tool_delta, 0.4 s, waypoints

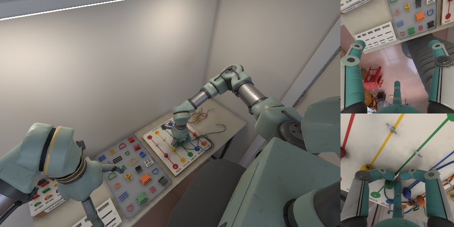R 49 757 490, 0 100 0, 67 0 75, 16, tips 0 -15 133, 13 8 133, -14 10 133. L -207 467 136, 0 100 0, 62 0 78, 142, tips 0 82 147, 71 -41 147, -71 -41 147. Base. Camera 1537, 0 73 69, 100 1 0

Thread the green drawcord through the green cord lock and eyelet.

R500500500500500500496t500503499i496498499m501498499 L500500500500500500500 B500500500
